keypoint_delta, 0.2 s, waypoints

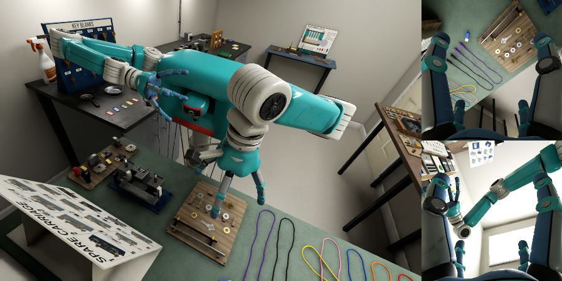R -66 277 519, 93 9 -37, 26 -87 43, 126, tips 0 -73 123, 72 0 123, 0 72 123, -72 0 123. L 83 329 251, 0 100 0, -91 0 42, 126, tips 0 73 123, 73 0 123, 0 -73 123, -73 0 123. Base. Camera 661, 9 64 76, 99 -14 0

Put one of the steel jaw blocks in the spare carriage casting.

R488561543453582570515614578t500500500i500500500m500500500r500500500 L500500500 B500500499
